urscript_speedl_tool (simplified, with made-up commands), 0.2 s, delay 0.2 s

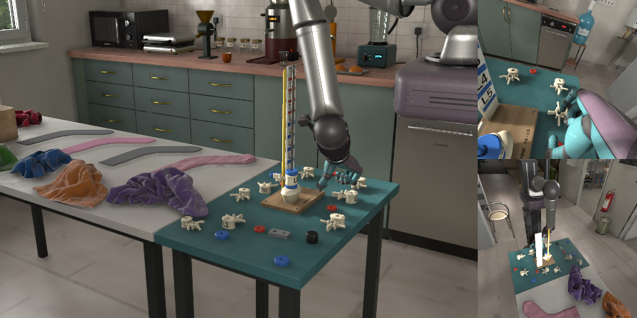R 232 509 1300, -22 93 29, 76 -2 64, 29, tips 16 17 107, 16 77 108, 6 44 74, -10 41 66, -22 39 59. Base. Camera 561, 0 32 95, 100 1 0

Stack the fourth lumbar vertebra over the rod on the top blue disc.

speedl(in_tool([-0.020, 0.030, -0.001, 0.05, 0.01, -0.19]), a=5)
rq_move(178)
set_thumb([0.000, 0.000, 0.000])
set_index([0.000, 0.000, 0.000])
set_middle([0.000, 0.000, 0.000])
set_ring([0.000, -0.005, 0.003])
set_little([0.000, 0.000, 0.000])
set_base([0.000, 0.000, 0.00])
